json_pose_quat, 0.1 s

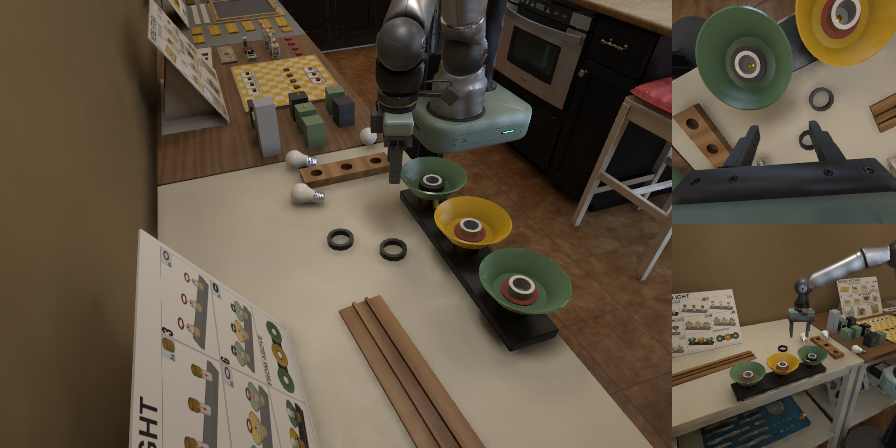R 418 -358 964, 0 0 -100, 94 -35 0, 63. Base. Camera 1055 -657 1424, -73 21 -65, 30 95 -3
{"arm": {"position": [0.418, -0.358, 0.964], "rotation": [0.000, -0.820, -0.572, -0.001], "gripper": 0.063}, "base": [0.000, 0.000, 0.000]}

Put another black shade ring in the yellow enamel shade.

{"arm": {"position": [0.427, -0.419, 0.949], "rotation": [0.001, -0.700, -0.714, -0.001]}}
